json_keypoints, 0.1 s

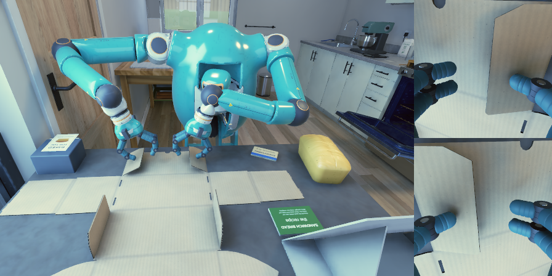R 325 -286 40, -2 33 -94, -1 94 33, 56, tips 0 -38 135, 12 36 135, -12 36 135. L 326 -130 40, 0 -33 -94, -3 94 -33, 56, tips 0 38 135, 12 -36 136, -12 -36 136. Base. Camera 988 -137 498, -86 10 -50, 9 100 4
{"right": {"points": [327.0, -325.9, 153.3, 325.4, -322.4, 27.4, 324.3, -250.2, 52.7], "thumb": [0.0, -37.8, 134.5], "index": [11.5, 35.8, 135.2], "middle": [-11.5, 35.8, 135.2]}, "left": {"points": [326.0, -90.4, 153.6, 324.8, -93.8, 27.8, 326.8, -165.8, 52.8], "thumb": [0.0, 37.7, 134.5], "index": [11.5, -35.7, 135.9], "middle": [-11.5, -35.7, 135.9]}, "base": [0.0, 0.0, 0.000]}

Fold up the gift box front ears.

{"right": {"points": [326.8, -318.6, 139.5, 325.1, -313.0, 14.2, 324.1, -243.8, 38.8], "thumb": [0.0, -35.1, 134.3], "index": [11.5, 36.0, 135.3], "middle": [-11.5, 36.0, 135.3]}, "left": {"points": [326.0, -97.2, 140.1, 325.1, -102.5, 14.7, 327.0, -171.5, 39.0], "thumb": [0.0, 34.4, 133.9], "index": [11.5, -35.8, 135.9], "middle": [-11.5, -35.8, 135.9]}, "base": [-0.2, 0.1, 0.000]}
